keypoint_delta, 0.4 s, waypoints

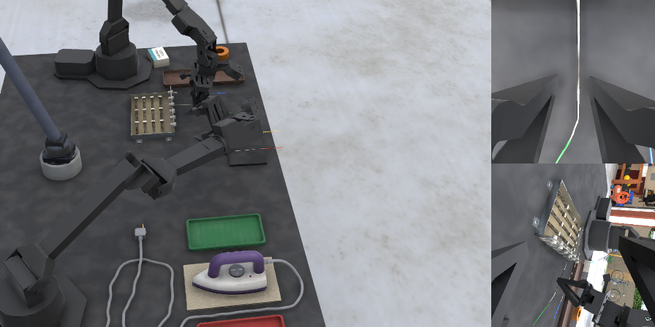R -114 999 1336, -72 39 58, -33 -92 20, 66. L -125 1090 1564, -17 99 -3, -10 1 100, 22. Camera 1122, 1 64 76, 100 -2 0

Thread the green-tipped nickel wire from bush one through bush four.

R500500500500499500500500500 L509463504498499501498500501
